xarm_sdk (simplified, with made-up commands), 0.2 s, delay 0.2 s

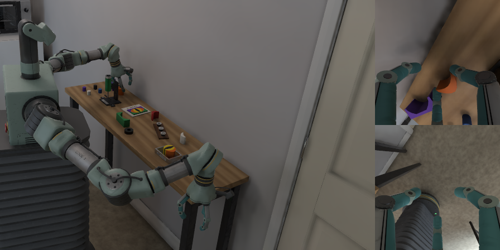R 475 -573 94, 0 4 -100, -87 -50 -1, 70, tips 0 -43 147, 38 22 147, -37 22 147. L 561 646 48, 35 9 -93, -23 -96 -17, 57, tips 0 34 147, 36 -21 147, -29 -18 147. Base. Camera -59 -1489 971, 40 80 -46, 91 -39 11
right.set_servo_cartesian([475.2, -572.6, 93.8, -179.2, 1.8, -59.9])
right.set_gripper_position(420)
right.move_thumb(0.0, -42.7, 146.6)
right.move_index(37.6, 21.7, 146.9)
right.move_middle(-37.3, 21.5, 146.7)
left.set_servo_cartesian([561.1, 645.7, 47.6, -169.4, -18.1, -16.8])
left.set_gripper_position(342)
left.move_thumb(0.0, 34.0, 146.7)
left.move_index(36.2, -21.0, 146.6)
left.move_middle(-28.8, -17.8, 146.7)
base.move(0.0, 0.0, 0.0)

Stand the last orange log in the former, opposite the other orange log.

right.set_servo_cartesian([475.2, -572.6, 93.8, -179.1, 1.9, -59.9])
right.set_gripper_position(421)
right.move_thumb(0.0, -42.9, 146.7)
right.move_index(36.8, 21.5, 146.9)
right.move_middle(-37.7, 21.6, 146.8)
left.set_servo_cartesian([561.6, 628.7, 108.9, -169.4, -18.1, -18.8])
left.set_gripper_position(254)
left.move_thumb(0.0, 29.1, 145.6)
left.move_index(36.2, -21.0, 146.5)
left.move_middle(-23.7, -12.2, 144.7)
base.move(-0.1, 0.1, 0.0)
